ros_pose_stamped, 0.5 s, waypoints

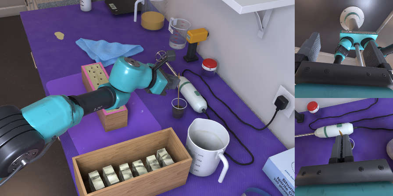R 967 -157 173, 87 -20 -46, -23 -97 0, 2. L 488 212 506, 0 0 -100, -13 -99 0, 94. Camera 377 -672 827, 50 53 -69, 77 -63 7
right_pose: {position: {x: 0.9674, y: -0.1570, z: 0.1731}, orientation: {x: 0.848, y: -0.100, z: 0.518, w: 0.060}}
right_gripper: {position: 0.0019}
left_pose: {position: {x: 0.4882, y: 0.2116, z: 0.5058}, orientation: {x: 0.998, y: -0.064, z: 0.000, w: 0.001}}
left_gripper: {position: 0.0940}

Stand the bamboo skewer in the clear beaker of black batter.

right_pose: {position: {x: 0.9679, y: -0.1564, z: 0.1669}, orientation: {x: 0.847, y: -0.100, z: 0.519, w: 0.060}}
right_gripper: {position: 0.0004}
left_pose: {position: {x: 0.4883, y: 0.2112, z: 0.5053}, orientation: {x: 0.998, y: -0.064, z: 0.000, w: 0.000}}
